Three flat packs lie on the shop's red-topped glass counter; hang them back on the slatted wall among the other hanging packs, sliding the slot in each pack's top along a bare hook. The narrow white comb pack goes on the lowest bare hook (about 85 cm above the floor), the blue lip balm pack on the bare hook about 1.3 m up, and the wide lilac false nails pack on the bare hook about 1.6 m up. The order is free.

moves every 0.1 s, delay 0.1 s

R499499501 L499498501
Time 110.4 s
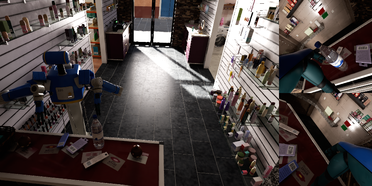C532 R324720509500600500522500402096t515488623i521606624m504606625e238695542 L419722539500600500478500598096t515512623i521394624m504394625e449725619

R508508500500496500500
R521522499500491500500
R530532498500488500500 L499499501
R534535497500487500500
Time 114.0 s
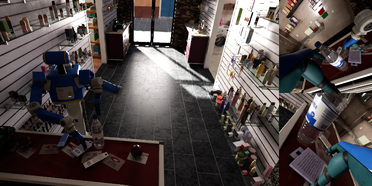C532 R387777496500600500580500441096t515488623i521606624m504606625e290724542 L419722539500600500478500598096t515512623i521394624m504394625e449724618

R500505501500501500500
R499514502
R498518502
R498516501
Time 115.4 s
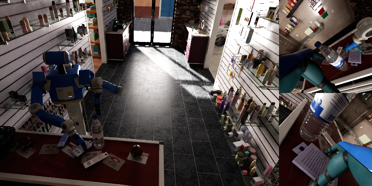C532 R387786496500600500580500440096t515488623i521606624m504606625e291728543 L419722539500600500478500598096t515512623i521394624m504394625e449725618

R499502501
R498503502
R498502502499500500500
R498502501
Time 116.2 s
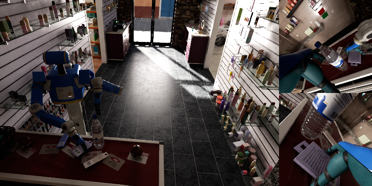C532 R387788497500600499580499440096t515488623i521606624m504607625e291729543 L419722540500600500478500598096t515512623i521394624m504394625e449724618

hold
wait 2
Rt500505501i500495501m500495500
hold
R499499501i500493501m500495500
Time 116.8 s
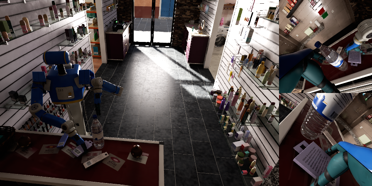C532 R387788496500600499580500440096t515489623i521604625m504606625e291729543 L419722539500600500478500598096t515512623i521394624m504394625e449725618

Rt500506500i500494500m500494500
Rt500506500i500495500
Rt500506500i500496500m500494500
Rt500506500i500495500m500494500
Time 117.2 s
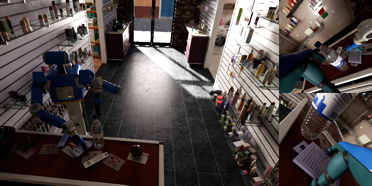C532 R387788496500600499580500440085t515497624i521596625m504599625e291729543 L419722539500600500478500598096t515512623i521394624m504394625e449725618

Rt500501500i500500501m500494500
Ri500501500m500494500
Rt500504501i500498500m500499501
Rt500512501i500493500m500498501
Rt500518501i500490501m500496501
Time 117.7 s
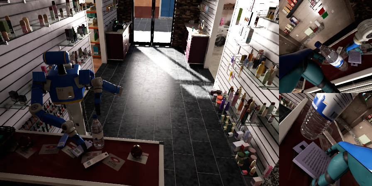C532 R387788497500600499580500440082t515498624i521595625m504595625e291729543 L419722539500600500478500598096t515512623i521394624m504394625e449724618

Rt500520500i500489501m500494500
Ri500488501
hold
Ri499488501
hold
R498498501
R498493501
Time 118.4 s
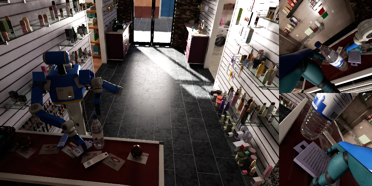C532 R387788497500600499580499440079t515501624i521594625m504595625e291729543 L419722539500600500478500598096t515512623i521394624m504394625e449725618

R496485500
R491474499
R484465498
R476461496
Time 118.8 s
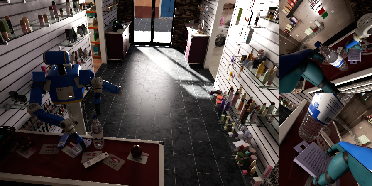C532 R385780496500600499580500440079t515501624i521594625m504595625e288726542 L419722539500600500478500598096t515512623i521394624m504394625e449725618

R470461495
R467460495501503498500
R467459495501506496500
R468459496500509493500e464491497
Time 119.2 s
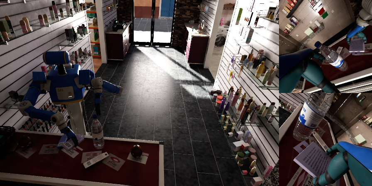C532 R372764493502600500578498437079t515501624i521594625m504595625e275718537 L419722539500600500478500598096t515512623i521394624m504394625e449725618

R471460498499512490500
R473462499500514488500
R476464499500514488500
R477466499500514489500
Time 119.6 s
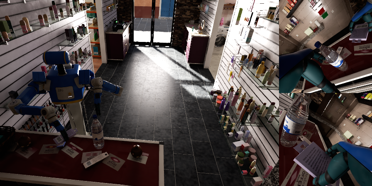C532 R360745491519598497562485423079t515501624i521594625m504595625e256714537 L419722539500600500478500598096t515512623i521394624m504394625e449725619

R478466499500514489500
R478466499499514488500
R477467499499515488500
R477467500500514489500
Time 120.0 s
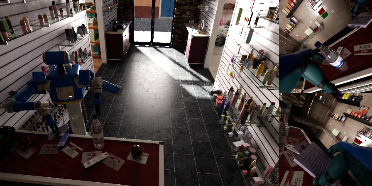C532 R352733490533594491543476413079t515501624i521594625m504595625e247712538 L419722539500600500478500598096t515512623i521394624m504394625e449725619

R478466500500514489500
R478466499499514488500
R478466499499514488500e486499505
R478467500500514489500
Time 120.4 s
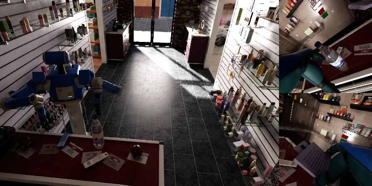C532 R344718489546587482519470406079t515501624i521594625m504595625e239710540 L419722539500600500478500598096t515512623i521394624m504394625e449725619

R477467500500515489500
R478467500499514488500
R478466500499514488500
R479466500499514489500
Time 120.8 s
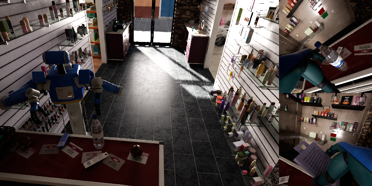C532 R333702488557576469489469405079t515501624i521594625m504595625e233707543 L419722539500600500478500598096t515512623i521394624m504394625e449724619

R479466500499514489500
R479467500500515488500
R479467500500515488500
R479466501499514489500
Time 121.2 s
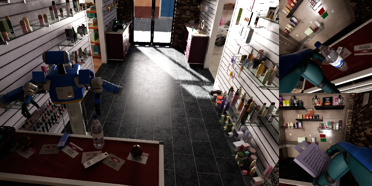C532 R326689487561567457466472410079t515501624i521594625m504595625e232704543 L419722539500600500478500598096t515512623i521394624m504394625e449724619

R479467501499514489500
R479466500499515488500
R479466500499515488500e507491498
R480466500499514489500
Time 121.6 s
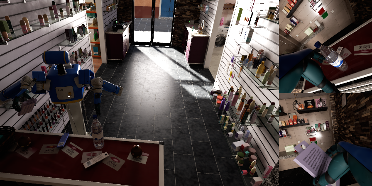C532 R317675486561555443443480420079t515501624i521594625m504595625e232699544 L419722539500600500478500598096t515512623i521394624m504394625e449724619

R481468500500514489500e504481501
R480466500499515488500e499470506
R479467501499515488500e498466509
R479466501499514489500e499467510
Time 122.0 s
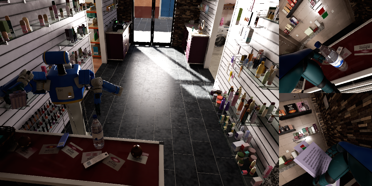C532 R309660485556545430425491435079t515501624i521594625m504595625e233690545 L419722539500600500478500598096t515512623i521394624m504394625e449724619

R482469501499513490500e501471509
R489482501500508494500e501484505
R496494501
R498499500
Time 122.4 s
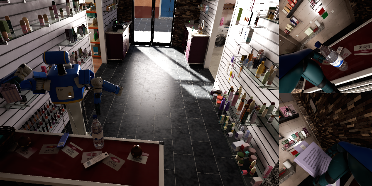C532 R303650485549538422415500447079t515501624i521594625m504595625e233679548 L419722539500600500478500598096t515512623i521394624m504394625e449724619

hold
L496499501500502500500t500496501i500505501m500505500
L485502500500509499500e502494502
L474506499500515499500i500507501m500505500e500494498
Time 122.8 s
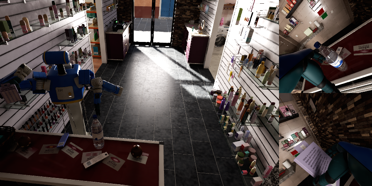C532 R302650484549538422415500447079t515501624i521594625m504595625e233679548 L418722539500600500481500598096t515510624i521397625m504396625e449725619

L470508498501518499500t500494500i500505500m500505500e497502492
L468509497501519499500m500505500
L469508497501519499500t500488502i500506501
L468508498500519499500t500498500i500501500m500501500
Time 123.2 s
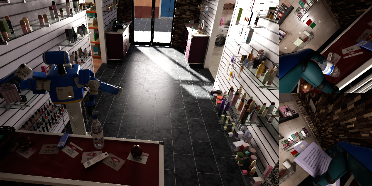C532 R302650485549538422415500447079t515501624i521594625m504595625e233679548 L405726538502600501508498600085t515503624i521404625m504402625e448724616

L469508498500518499500t500501500i500499500m500501500
R499498502 L469508498501518499500
L470507498501518499500
Rt502517501 L470508498501518500500
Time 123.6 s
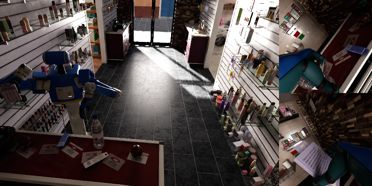C532 R302650484549538422415500447079t515501624i521594625m504595625e233679548 L392730536505600502535497594084t515502625i521404626m504403625e444728609

L469508498501519500500
L470508498500519499500
L469508498500519499500
L470508498501518499500
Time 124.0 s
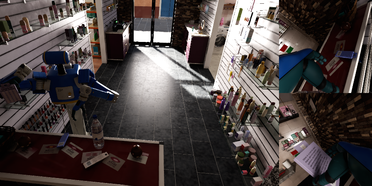C532 R302650484549538422415500447079t516501625i521594626m504595625e233679548 L377735534507600501563495577084t515503624i521404626m504404625e438731600

L470508498501518499500
L470508498501518499500
L470510497500518499500
Rt500517500i500488501 L470512496500519499500
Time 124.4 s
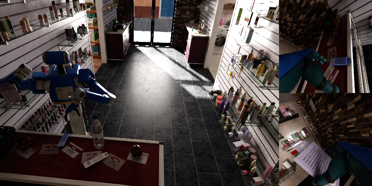C532 R302650484549538422415500447079t516501625i521594626m504595625e233679548 L366739533509600501580493560084t515503624i521404626m504404625e433733593

L471515495501519499500
L473520492501518499500
L474527488500518500500
L476534485500518500500
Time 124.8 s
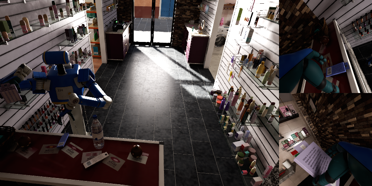C532 R302650484549538422415500447079t515501624i521594626m504595625e233679548 L352749528510599499594491532084t515503624i521404626m504404625e422737584

L480539482500517499500
L482543480500515499500
L483544480500514499500
L485540482500513499500
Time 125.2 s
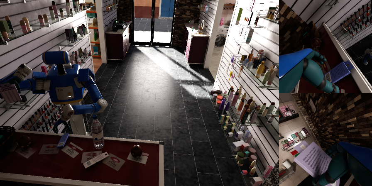C532 R302650484549538422415500447079t515501624i521594626m504595625e233679548 L344768519511599498599489508084t515503624i521404626m504404625e412742579

L492522490499508500500
L498506498499503500500
hold
hold
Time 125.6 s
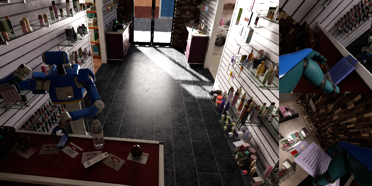C532 R302650484549538422415500447079t515501624i521594626m504595625e233679548 L342775516511599497599489500084t515503624i521404626m504404625e408743578

hold
hold
L501498501
L501497501
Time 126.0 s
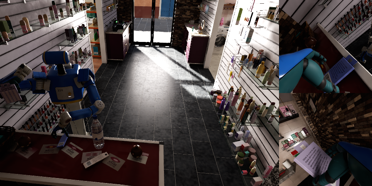C532 R302650484549538422415500447079t515501624i521594626m504595625e233679548 L342774516511599497599489501084t515503624i521404626m504404625e408743578

hold
hold
L500500502
L499509503
L499518504
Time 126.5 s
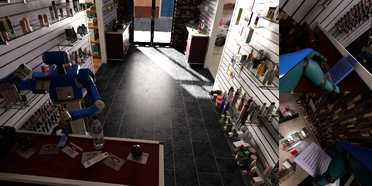C532 R302650484549538422415500447079t515501624i521594626m504595625e233679548 L342774516511599497599489501084t515503624i521404626m504404625e408743578

L500518503
L500512502
L500509502
L500509502
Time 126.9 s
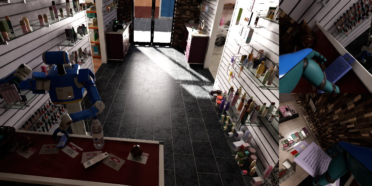C532 R302650484549538422415500447079t515501624i521594626m504595625e233679548 L342782517511599497599489501084t515503624i521404626m504404625e408747580

L500508501
L500507501
L500504501
hold
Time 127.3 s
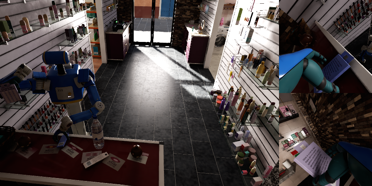C532 R302650484549538422415500447079t515501624i521594626m504595625e233679548 L342786517511599497599489501084t515503624i521404626m504404625e408748580

hold
Rt499517500i500487501 L501499501500500501500t500495500i500504500m500505500
L501500501
Li500504500m500505500
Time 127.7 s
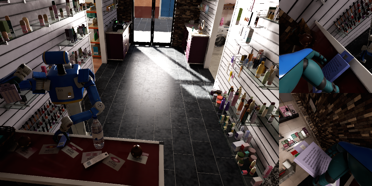C532 R302650484549538422415500447079t514501624i521594626m504595625e233679548 L342786517511599497599489501077t515499625i521407626m504407625e408749581

L501500501t500496500i500504500m500505500
Lt500496500i500504500m500505500
L501500502t500496500i500504500m500505500
Rt502517501 Lt500496500i500505500m500505500
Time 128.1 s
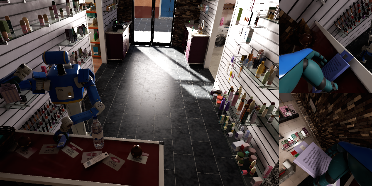C532 R302650484549538422415500447079t514500624i521594626m504595625e233679548 L342787517510599497599490501070t515496625i521409625m504412625e408749581

L501501501t500496500i500505500m500505500
Lt500496500i500505500m500505500
Lt500496500i500505500m500505500
Lt500496500i500505500m500505500
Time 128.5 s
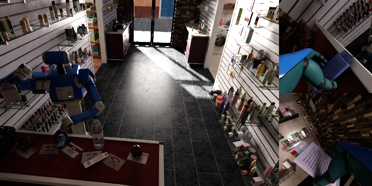C532 R302650485549538422415500447079t514500624i521593626m504595625e233679548 L341787517510599497599490501061t515492625i521413625m504417625e408749581

Lt500501500i500505500m500499500
Li500505500m500499500
Li500505500
Li500505500
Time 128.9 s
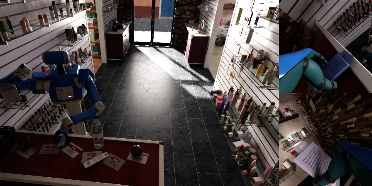C532 R302650484549538422415500447079t514500624i521593626m504595625e233679548 L341787517510599497599490501060t516492625i521417625m504417625e408749581

Rt502518501i499488501 L501500501i500505500
Lt500494500i500503500m500502500
L501499501t500487499i500505499m500504499
Lt501482499i500509499m500506499
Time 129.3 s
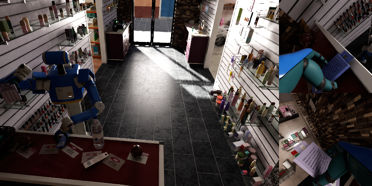C532 R302650484549538422415500447079t515501625i521594626m504595625e233679548 L342787517510599497599490501056t515490624i521419625m504419625e408749581

hold
Lt501483498i500512499m500507499
hold
L501493501
L503486502
